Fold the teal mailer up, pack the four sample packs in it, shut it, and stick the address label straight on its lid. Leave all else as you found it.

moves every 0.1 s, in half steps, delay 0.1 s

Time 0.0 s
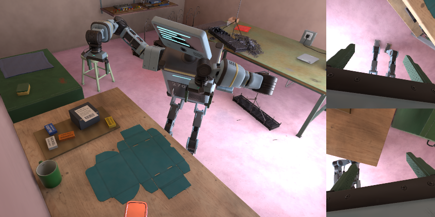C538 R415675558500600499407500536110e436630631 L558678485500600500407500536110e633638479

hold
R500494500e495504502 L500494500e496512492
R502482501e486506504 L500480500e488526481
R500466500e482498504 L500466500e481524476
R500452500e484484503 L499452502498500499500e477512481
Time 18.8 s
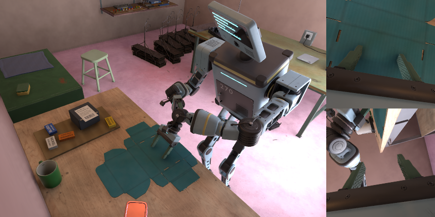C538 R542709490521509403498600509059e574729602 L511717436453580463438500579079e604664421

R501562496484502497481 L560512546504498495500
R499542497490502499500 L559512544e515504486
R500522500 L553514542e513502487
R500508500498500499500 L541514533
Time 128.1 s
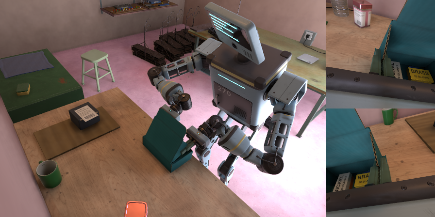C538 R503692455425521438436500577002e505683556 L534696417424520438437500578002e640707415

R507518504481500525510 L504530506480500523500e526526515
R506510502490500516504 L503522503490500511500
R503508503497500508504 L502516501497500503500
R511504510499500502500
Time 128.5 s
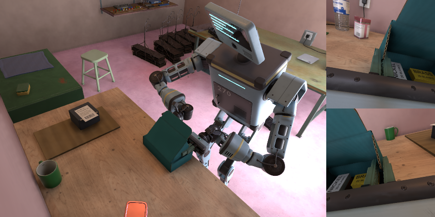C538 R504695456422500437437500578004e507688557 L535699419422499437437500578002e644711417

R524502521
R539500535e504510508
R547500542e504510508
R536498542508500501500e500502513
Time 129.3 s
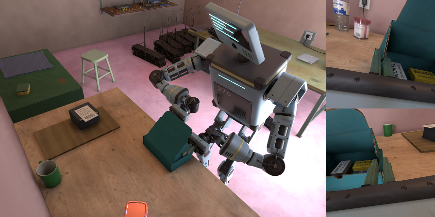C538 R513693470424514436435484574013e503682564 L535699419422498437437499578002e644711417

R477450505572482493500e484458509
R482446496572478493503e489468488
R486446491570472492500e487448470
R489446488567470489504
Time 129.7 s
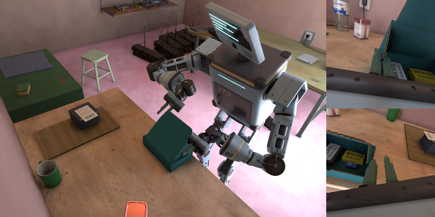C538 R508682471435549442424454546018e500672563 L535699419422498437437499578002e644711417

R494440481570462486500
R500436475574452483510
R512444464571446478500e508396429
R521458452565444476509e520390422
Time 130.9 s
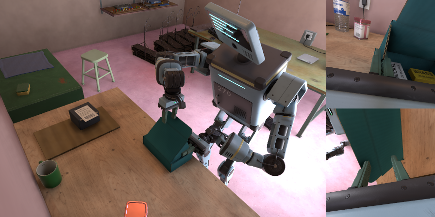C538 R521672447497600498422496437047e513638523 L535699419422498437437500578002e644711417

R511544506501500498503
R502544501504502495500
R496542494
R491532490497502503500
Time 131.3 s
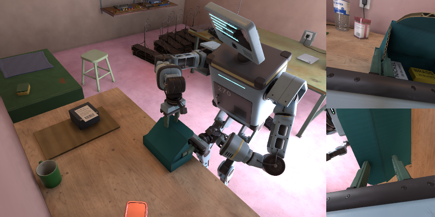C538 R523680448501600501423501437051e512643522 L535700419422498437437500578002e645711417

R487526489490500511500
R486520491482500521500
R488516492475502529489e481496530
R488510492474502533500
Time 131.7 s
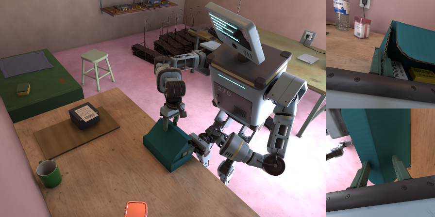C538 R522683447491599492423488437050e510643526 L535700419422498437437500578002e644711417

R488506492476500528482
R490506492483500519500
R493504496489502513497
hold
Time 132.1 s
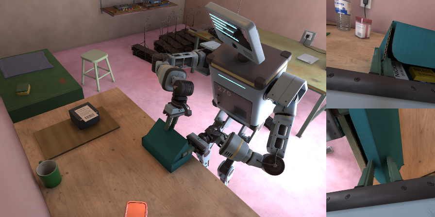C538 R521684446474594479427467440028e508643529 L535699418423499436436501577002e644711417

R495502496
hold
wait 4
L503506503503502499510
L510506508503502499508
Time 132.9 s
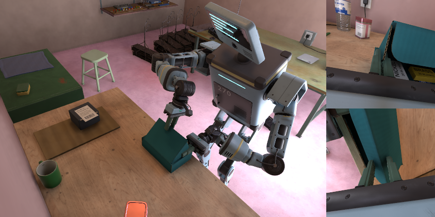C538 R521684446473594478428465440028e508643529 L535699418423499436436501577002e644711418

L522504516502502501507
L537502528
L546502537501502498500
R497506501497500503500 L548502531498502493500e528504497
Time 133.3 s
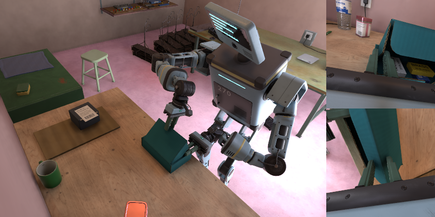C538 R520684446473594478428465441028e508643529 L541700423423500437437500577013e649713419

R497508501494502506500 L544498515498500489500e524494487
R501516504489502513500 L537494491501500479500
R504524506485502520500 L532490475504504470500
R508532509481500525500 L524484466515506469500
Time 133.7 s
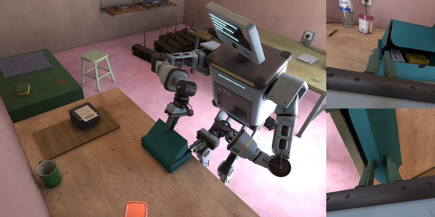C538 R521686446467590472430457443028e507644531 L550699425422509438438508578013e654710414

R508536509478500528500 L518480466528508474500
R508536509475500529500 L511478468538508481500
R506534506478502528500e497516501 L508478471541506485500e508456465
R504528506483502519500 L507478473543506485500e507454467
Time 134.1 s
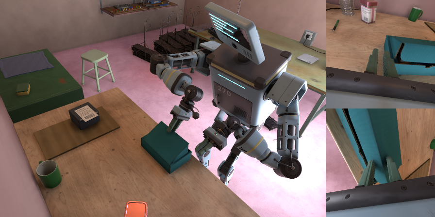C538 R523692448450576459441435452028e506648533 L554695418423535447444500583013e656701406

R505520504 L507478475542506487500e510460472
R503512503504500493500 L507484479536506489500e510470478
R504506506517500481505 L505486485526506492500
R506504506526500469500 L503492492516504495500
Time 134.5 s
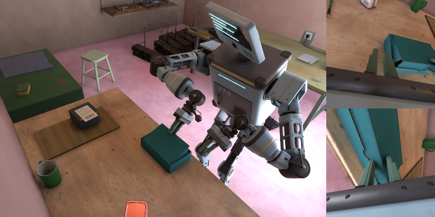C538 R524696449448574457443432454027e506649533 L556691413425555463446482583013e658694401

R508502507529500464508 L501496496
R510504508529500464500
R512510508526500467510
R512518508520500473500
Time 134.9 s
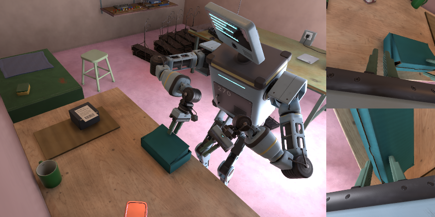C538 R526696451469592475429460442045e506649532 L556690412425557467447479582013e658693401

R506524506515500482500
R504528506510500491500
R503526503504500495500
R503516503
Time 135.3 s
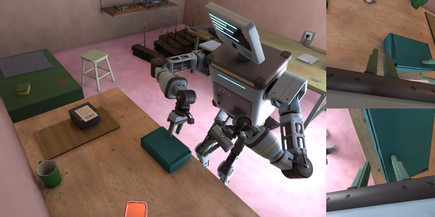C538 R527701452480597484425474439048e507652531 L556690412425557466447479582013e658693401

R503502503503500499503e500494500
R501478504502502501500e500480500
R493456508501506504500e499470502
R474446521500516517500
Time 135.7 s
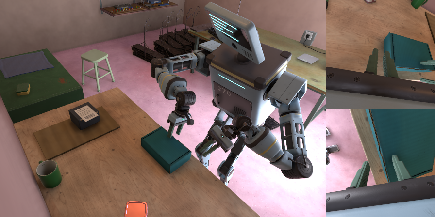C538 R528699452480597485424475439051e507649531 L556690412425557466447479582013e658694401

R453448532500528530500
R425458546502540543500
R406468559503550554496e503446510
R398472564503556558500e515422499
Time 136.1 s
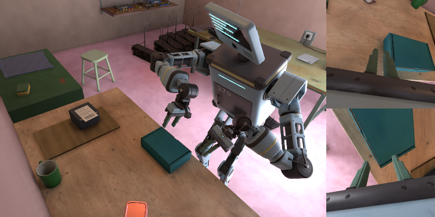C538 R515689461454589494421456458050e506639534 L556690412425557466447479582013e658694401

R396472564505556561500e527408488
R393472565504556563500e536424476
R391470564504558563497e527460476
R393474565505558561500e514506471
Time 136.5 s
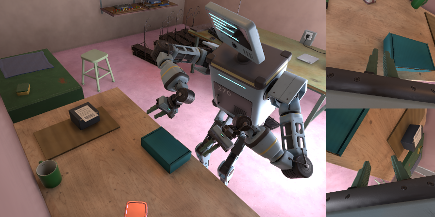C538 R493683475423560522437423488044e512624530 L556690412425557466447479582013e659693401

R393474565503556560500e507522473 L498498499
R398476562503554558500e509526469
R409476555503550554496e517524462
R433484542503538541500e517524463
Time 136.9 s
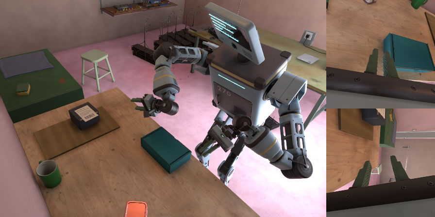C538 R470678488421524556474404506040e514629524 L556690412425557466447479582013e658694401

R455486527503524528500e514518473
R478496514502512513500e508512484
hold
hold
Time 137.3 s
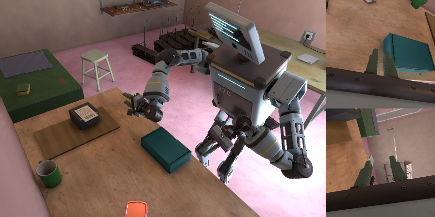C538 R462676493428510569492401507040e516632520 L556690412425557466447479582013e658694401

hold
R500502500500500500500
hold
B503501500
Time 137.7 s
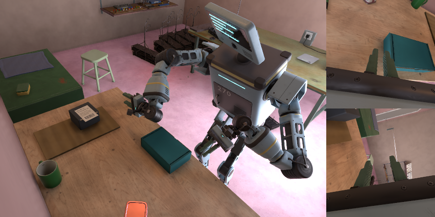C538 R462675493428510569493401507040e516632520 L556690412425557466447479582013e658694401

B513503500
B527507499
B540511498
B550514498
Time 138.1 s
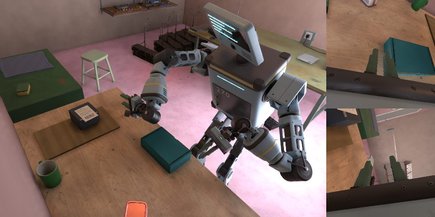C538 R456675486428510569493401507040e510632512 L550689404425557466447479582013e652694392

B556515498
B559516498
B558516498
B553514499
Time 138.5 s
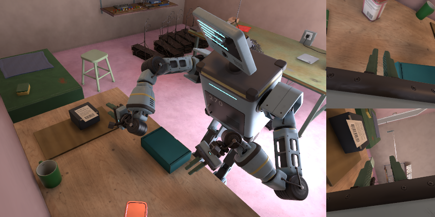C538 R441675465429510570493401507040e495632491 L534690383425557467448479583013e636694371

B544512499
B533509499
B520506499
hold
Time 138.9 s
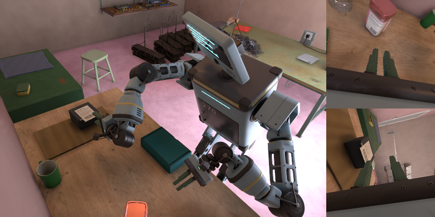C538 R432676452429510570492401507040e486632479 L524690369425558468448479583013e627694358

hold
hold
hold
R497502497
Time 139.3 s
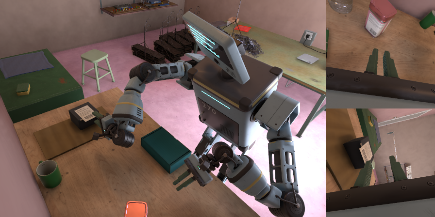C538 R432675453429510570493401507040e487632479 L525689371425557467448479583013e627694358

hold
hold
hold
hold
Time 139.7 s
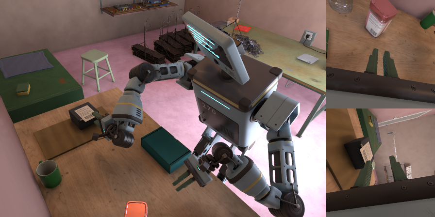C538 R432675453429510570493401507040e486632479 L525690370425557467448479583013e627694358

hold
R497510508
R494522517
R487540532500502500500
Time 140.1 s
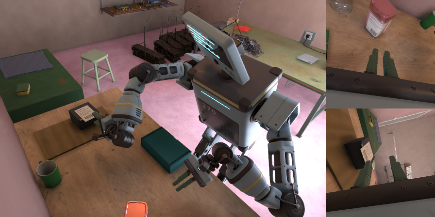C538 R431678454429510570493401507040e485633480 L525690370425557467448479583013e627694358

R484554541
R483562545500502500500
R483558543500502500500
R486546533
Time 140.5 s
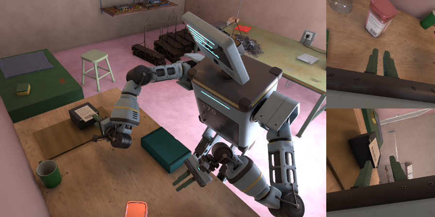C538 R428690463430510571493401507040e481639484 L525690370425557467448479583013e627694358

R490530522e494514506
R496514511e498506499
Re501498498
hold
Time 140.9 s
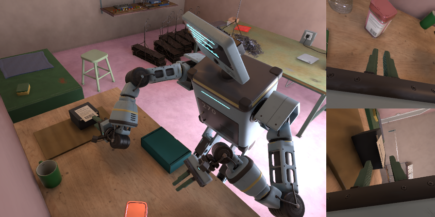C538 R426694466430510571493401507040e480641485 L525690370425557467448479583013e627694358

hold
hold
hold
R494502506
R487500513
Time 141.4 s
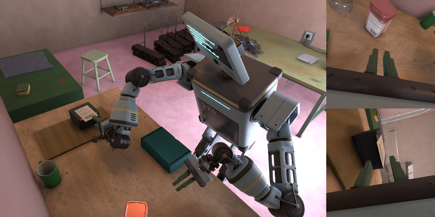C538 R426694466430510571493401507040e480641485 L525690370425557467448479583013e627694358

R478500522
R471500528
R471500530
R476500526500500500497e483510530
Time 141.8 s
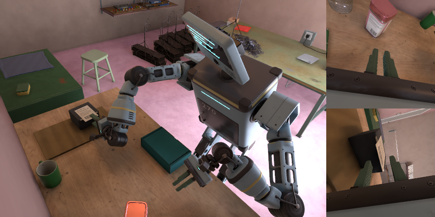C538 R421694471431510571493401507040e478640489 L525690370425557467448479583013e627694358

R486500516
R493500508
R498500499500500500463
R500500500
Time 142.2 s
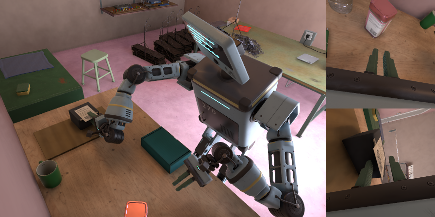C538 R418694474431510571493401508030e476642493 L525690370425557467448479583013e627694358

hold
hold
hold
R501498498 L501500503501500498500
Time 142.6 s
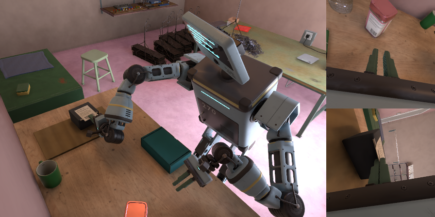C538 R419694474431510571493401508000e476642493 L525690370425557467448479583013e627694358

R503490497 L504500518503500491500
R506478494 L507500541508498482500
R513462487 L511500572514498467500
R515450482 L517500599518498453500e380464510
